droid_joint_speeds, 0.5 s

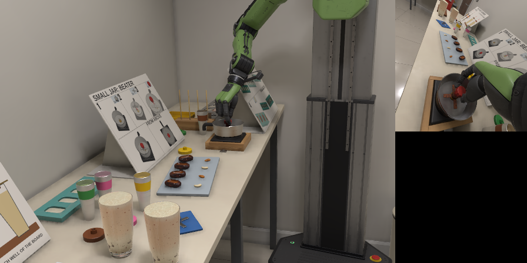R joints -41 43 119 -47 59, 281 -348 94, 0 0 -100, 93 -36 0, 1, tips -1 36 124, 29 59 125, 7 44 71, -10 41 62. Torso joints 904. Base. Camera 1714 226 510, -86 -42 -28, -43 90 -5

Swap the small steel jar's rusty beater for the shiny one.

[0.00, 0.00, 0.01, 0.00, 0.00, 0.82, 0.012, -0.035, 0.001, -0.018, 0.033, 0.003, 0.000, 0.000, 0.000, 0.000, 0.000, 0.000, 0.000, 0.000, 0.000, 0.000]
